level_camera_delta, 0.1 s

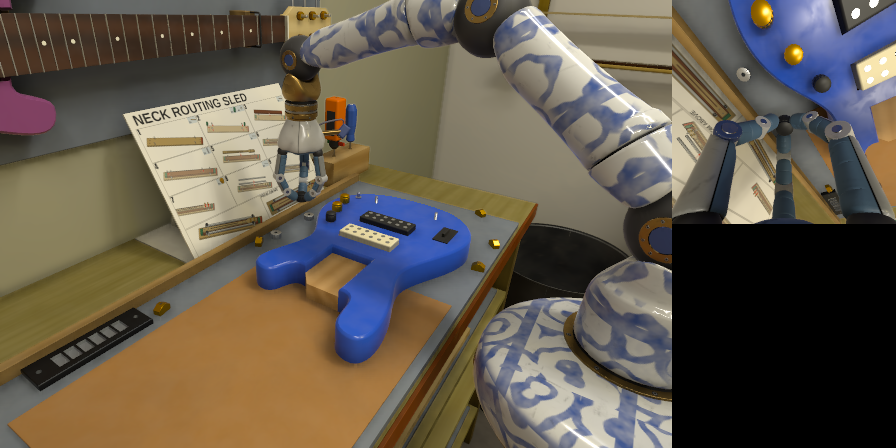R -59 349 819, -1 100 0, -6 0 -100, 15, tips 0 -15 146, 14 8 146, -14 8 146. Base. Camera 459, 1 45 89, 100 -3 0

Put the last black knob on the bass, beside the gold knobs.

R544500541500513499485t500507497i490494495m510495495 B500500500
